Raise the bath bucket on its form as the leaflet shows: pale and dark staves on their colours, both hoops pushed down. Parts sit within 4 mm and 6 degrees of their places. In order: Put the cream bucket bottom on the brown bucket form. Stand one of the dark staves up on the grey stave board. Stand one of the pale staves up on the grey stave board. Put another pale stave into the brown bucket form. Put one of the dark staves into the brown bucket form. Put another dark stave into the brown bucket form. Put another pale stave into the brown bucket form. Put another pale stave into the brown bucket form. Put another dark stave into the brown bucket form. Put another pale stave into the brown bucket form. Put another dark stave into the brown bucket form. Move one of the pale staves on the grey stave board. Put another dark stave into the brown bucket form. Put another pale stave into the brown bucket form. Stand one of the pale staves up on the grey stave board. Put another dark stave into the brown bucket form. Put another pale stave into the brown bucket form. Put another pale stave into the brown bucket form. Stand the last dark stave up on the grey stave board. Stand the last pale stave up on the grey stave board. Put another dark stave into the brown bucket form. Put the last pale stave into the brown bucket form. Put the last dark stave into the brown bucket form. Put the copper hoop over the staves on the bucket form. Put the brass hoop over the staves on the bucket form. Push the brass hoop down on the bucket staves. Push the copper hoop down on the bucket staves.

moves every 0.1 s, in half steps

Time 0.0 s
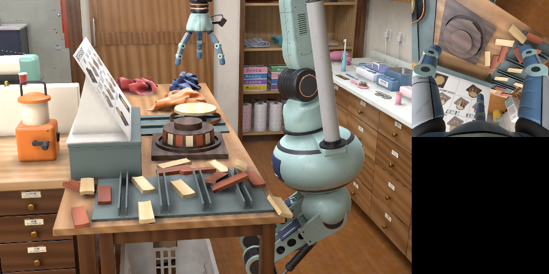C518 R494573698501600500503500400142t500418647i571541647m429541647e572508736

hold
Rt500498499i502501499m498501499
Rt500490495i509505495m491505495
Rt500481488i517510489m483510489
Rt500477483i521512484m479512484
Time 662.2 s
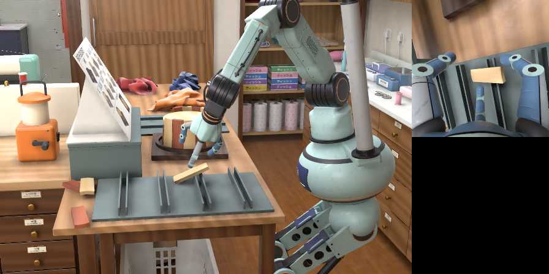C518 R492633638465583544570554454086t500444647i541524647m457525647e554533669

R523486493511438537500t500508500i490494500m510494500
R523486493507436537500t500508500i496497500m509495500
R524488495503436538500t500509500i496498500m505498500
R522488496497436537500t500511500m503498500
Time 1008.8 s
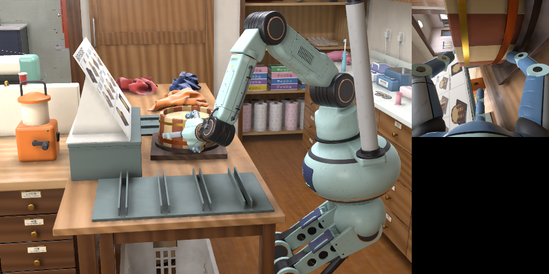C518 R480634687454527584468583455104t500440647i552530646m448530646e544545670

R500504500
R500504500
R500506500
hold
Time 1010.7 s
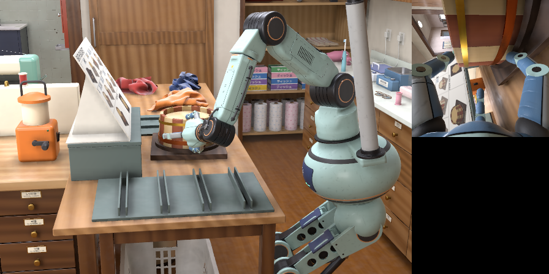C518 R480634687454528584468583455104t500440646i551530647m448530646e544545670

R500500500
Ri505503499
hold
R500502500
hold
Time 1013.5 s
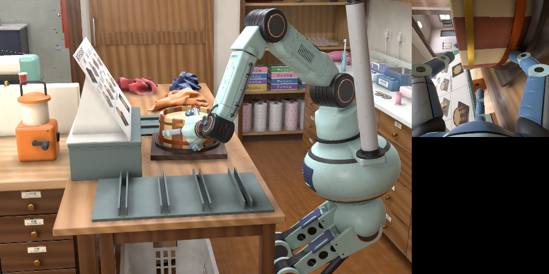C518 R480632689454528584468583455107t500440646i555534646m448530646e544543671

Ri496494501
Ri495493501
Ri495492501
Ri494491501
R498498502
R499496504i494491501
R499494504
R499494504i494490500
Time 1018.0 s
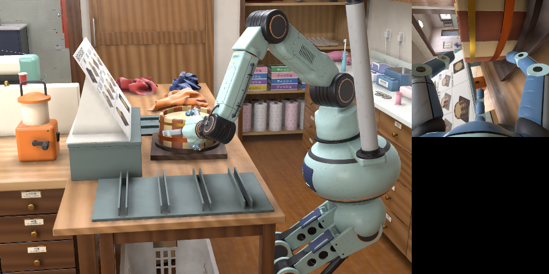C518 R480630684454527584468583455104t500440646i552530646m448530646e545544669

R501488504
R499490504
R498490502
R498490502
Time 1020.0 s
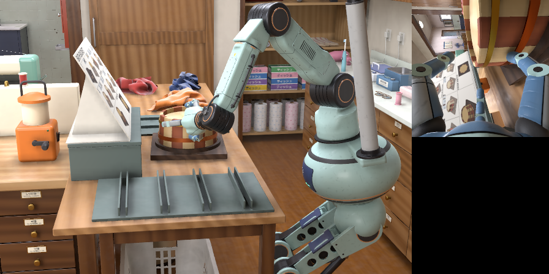C518 R480625689454528584468583455104t500440646i552530646m448530646e547539674

hold
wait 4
R500502500
R500504500i501500501
R500506500i501500501
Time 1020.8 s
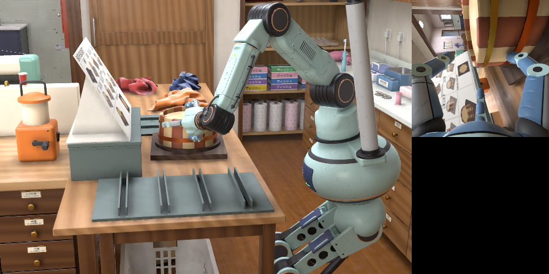C518 R480625689454528584468583455104t500440646i552530647m448530646e547539673

R498504502
R498504502
R498504502
R498506502i501500500
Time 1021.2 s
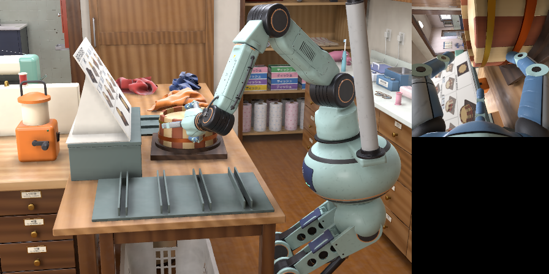C518 R479626689454528584468583455104t500440646i552530647m448530646e547540673

hold
R501504504
R501506504
hold
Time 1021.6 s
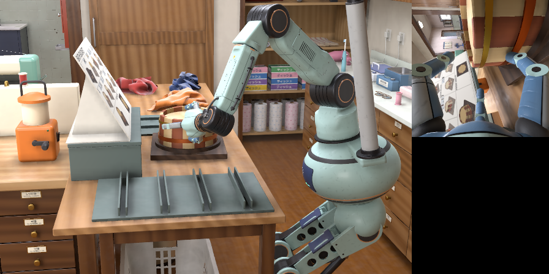C518 R480627689454528584468583455103t500440646i550530647m448530646e546540673

Ri503500499
hold
Ri504501499
R498500502
R500498498
R501496496i504500500
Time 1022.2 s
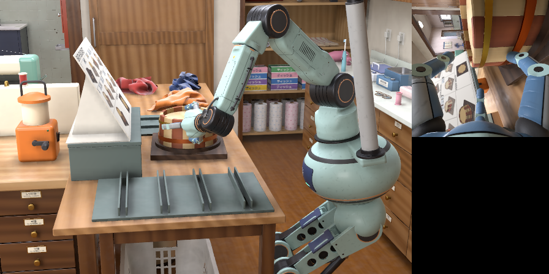C518 R479627689454528584468583455105t500440646i553530646m448530646e546540673

R501492494
R501490494i499500500
R501490496
R502488498
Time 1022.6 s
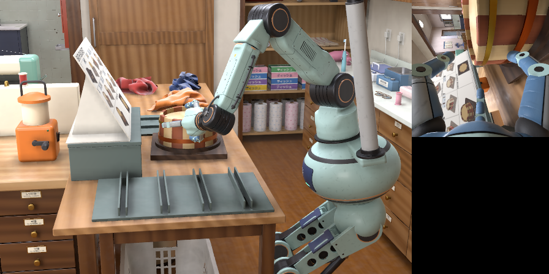C518 R480624687454528584468583455105t500440646i553530646m448530646e547539673

R500488498
R499488496
R499490496
R502490498
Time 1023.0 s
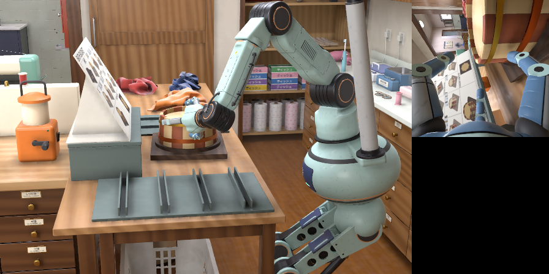C518 R480622687454527584468583455105t500440646i553530646m448530646e548538673

R502488500
R500488500
R500488498
R500490498
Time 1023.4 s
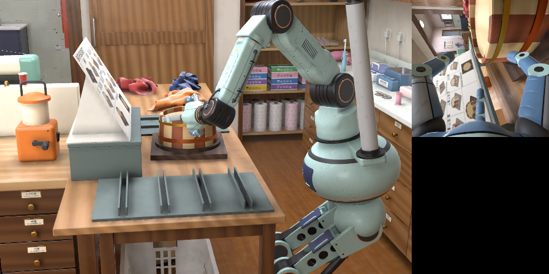C518 R480619686454527584468583455105t500440646i553530646m448530646e549537674

R500490500
R500488500
R500488500
R500488500
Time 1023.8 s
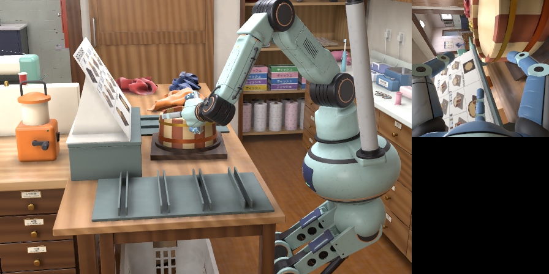C518 R480617686454528584468583455105t500440646i553530646m448530646e550536675

R500488500
R500488500
R500488500
R500488502
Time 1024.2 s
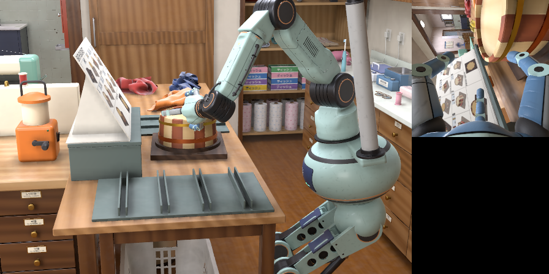C518 R480614686454528584468583455105t500440646i553530646m448530646e551534676

R500490502
R500490502
R499492506
R498496509
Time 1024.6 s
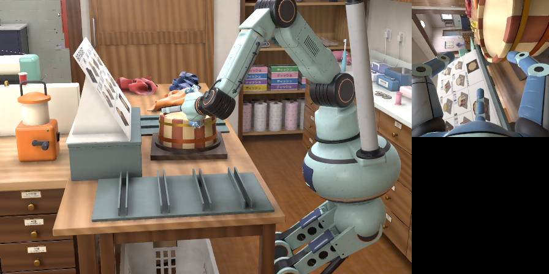C518 R480612687454527584468583455105t500440646i553530646m448530646e552533677

R498498509
R500498508
R500500508
R499502506
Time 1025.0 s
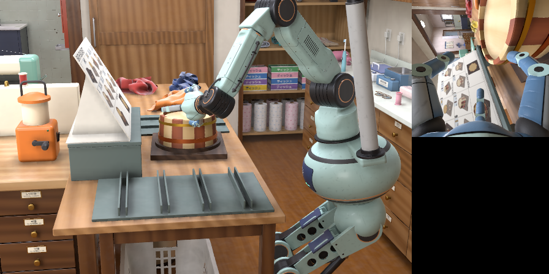C518 R479612689454527584468583455105t500440646i553530646m448530646e552532678

R499502504
R499500504
R499500504
R499500504i499499501
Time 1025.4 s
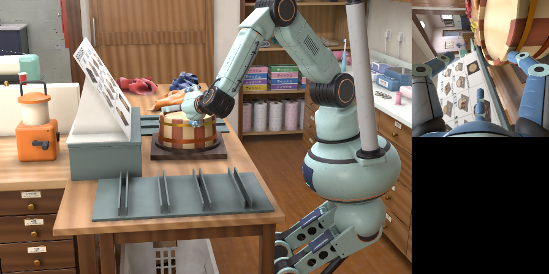C518 R479612690454528584468583455105t500440646i553531646m448530646e552532678

hold
hold
R500500500500500500500i499498501
hold
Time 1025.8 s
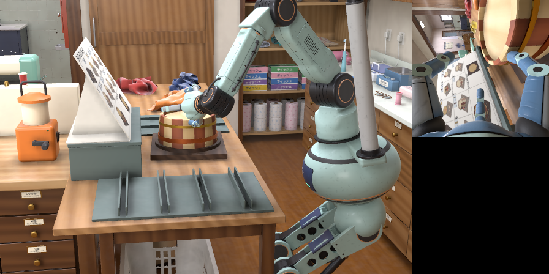C518 R479612690455528584468583455104t500440646i552531647m448530646e552532678

Ri499498501
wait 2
Ri498498500
R498502502
hold
R498504502i499498500
Ri499498500
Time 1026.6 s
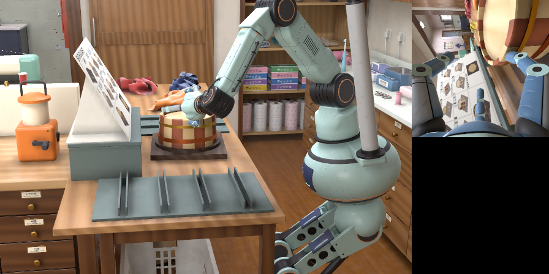C518 R479613690455528584468583455103t500440646i551529647m448530646e552532678

R498504502
R499506504
R499506504
R499506504i501500500
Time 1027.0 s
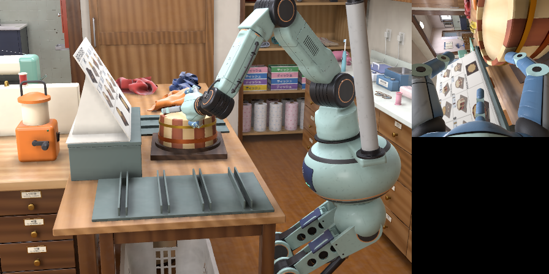C518 R479614690455528584468583455102t500440646i550528646m448530646e552533678

R499506504
Ri503501500
R499504504i503501501
Ri504502501
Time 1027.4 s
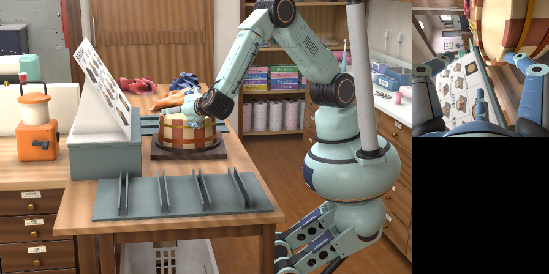C518 R479614690455529584468583455102t500440646i549528646m448530646e552533678

hold
Ri505502500
Ri505501500
R498500502i505501500
R500500500i505501500
R501500494
R502498487i504500500
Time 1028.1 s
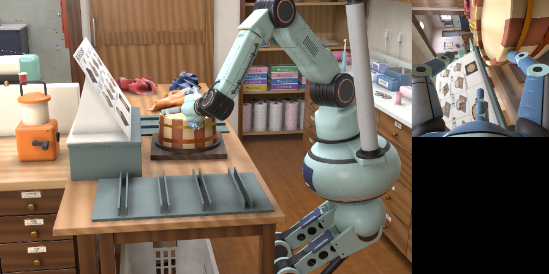C518 R479614689455528584468583455105t500440646i554531647m448530646e552533677

R504498477i500499500
R508500466i498499500
R526506464i497499500
R552512472500502500500
